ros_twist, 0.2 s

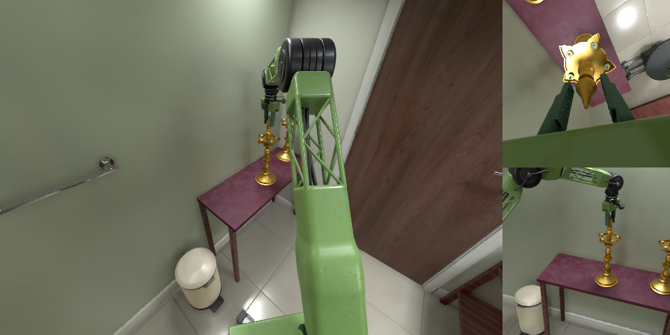R 984 -67 1111, 0 0 -100, -92 -39 0, 47. Base. Head -9 35. Camera 27 182 1504, 81 -12 -58, -15 -99 0

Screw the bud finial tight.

twist: {linear: {x: 0.000, y: 0.000, z: 0.000}, angular: {x: 0.00, y: 0.00, z: 0.00}}
gripper: {position: 0.007}
cmd_vel: {linear: {x: 0.000, y: 0.000}, angular: {z: 0.00}}
head: {pan: 0.00, tilt: 0.00}
